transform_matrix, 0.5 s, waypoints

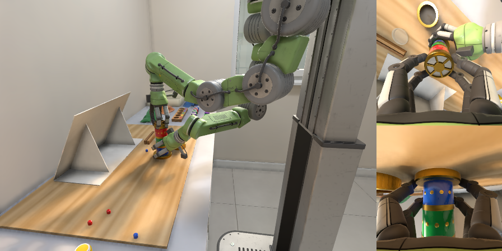R 504 -84 836, 69 -39 -61, 49 87 0, 79, tips 19 -50 146, 18 45 146, -18 23 144, -18 -25 145. L 498 -80 963, 0 0 -100, -58 82 0, 44, tips 20 29 145, 18 -30 146, -18 -25 145, -18 25 145. Base. Camera 232 729 1260, 16 -93 -34, -99 -16 -2
right matrix: -0.533 0.494 0.687 0.504 0.305 0.870 -0.388 -0.084 -0.789 0.003 -0.615 0.836; gripper: 0.079; thumb: 0.019 -0.050 0.146; index: 0.018 0.045 0.146; middle: -0.018 0.023 0.144; ring: -0.018 -0.025 0.145
left matrix: -0.815 -0.579 0.001 0.498 -0.579 0.815 -0.001 -0.080 0.000 -0.002 -1.000 0.963; gripper: 0.044; thumb: 0.020 0.029 0.145; index: 0.018 -0.030 0.146; middle: -0.018 -0.025 0.145; ring: -0.018 0.025 0.145
base: 0.000 0.000 0.000

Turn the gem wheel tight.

right matrix: -0.535 0.493 0.686 0.504 0.300 0.870 -0.392 -0.085 -0.790 -0.004 -0.614 0.835; gripper: 0.068; index: 0.018 0.043 0.147; middle: -0.018 0.040 0.146; ring: -0.018 -0.039 0.146
left matrix: -0.886 0.464 0.003 0.497 0.464 0.886 0.001 -0.080 -0.002 0.003 -1.000 0.962; gripper: 0.029; thumb: 0.018 -0.001 0.133; index: 0.018 0.015 0.124; middle: -0.018 0.016 0.125; ring: -0.018 -0.015 0.124
